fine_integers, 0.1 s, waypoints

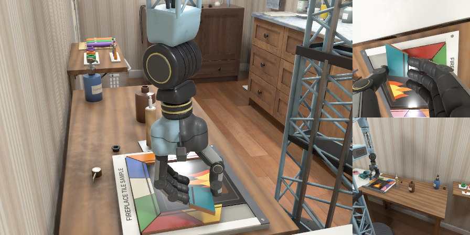R 524 108 77, -8 4 -100, 88 -47 -9, 45, tips 0 -68 178, 30 0 169, 0 0 169, -30 -2 169. Camera 825 638 514, -43 -81 -41, -89 46 1
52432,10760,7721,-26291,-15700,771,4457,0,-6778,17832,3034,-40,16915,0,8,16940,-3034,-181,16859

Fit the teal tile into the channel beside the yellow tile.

50060,10815,7468,-27960,-12174,564,3032,0,-5597,18008,3034,-431,16817,0,-702,16552,-3034,-171,16855
